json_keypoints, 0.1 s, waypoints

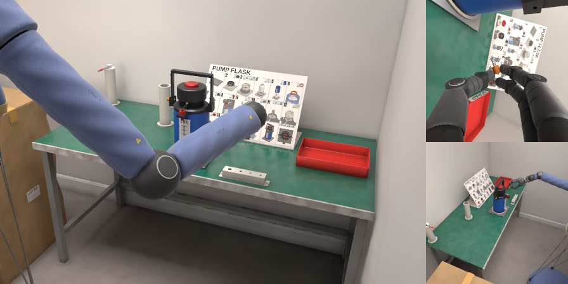R 980 -306 211, 69 55 -47, 36 30 88, 4, tips 0 -15 176, 15 14 179, -15 7 176. Base. Camera -230 -1223 846, 67 60 -43, 68 -74 2
{"arm": {"points": [897.3, -372.1, 267.5, 975.8, -309.3, 200.9, 984.4, -302.4, 221.7], "thumb": [0.0, -15.4, 176.1], "index": [15.2, 14.1, 178.6], "middle": [-15.2, 7.0, 176.5]}, "base": [0.0, 0.0, 0.000]}

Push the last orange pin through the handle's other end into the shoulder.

{"arm": {"points": [913.2, -322.9, 270.6, 980.0, -231.3, 230.0, 989.3, -232.4, 247.7], "thumb": [0.0, -14.7, 175.3], "index": [15.2, 8.4, 176.4], "middle": [-15.2, 8.0, 176.8]}, "base": [-0.5, 0.4, -0.001]}
